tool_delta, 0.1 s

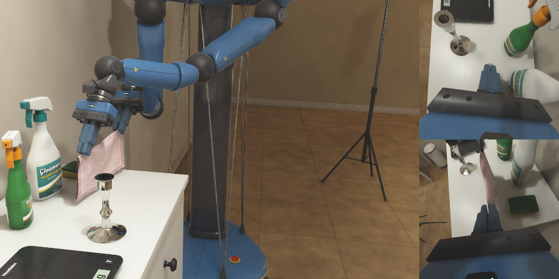R -252 367 1205, -15 67 -73, -97 5 25, 6. L -298 364 1005, -18 81 -56, -95 0 30, 2. Camera 1317, 1 31 95, 100 -4 0

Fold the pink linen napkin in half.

R486472512500500497494 L487470515500500500498
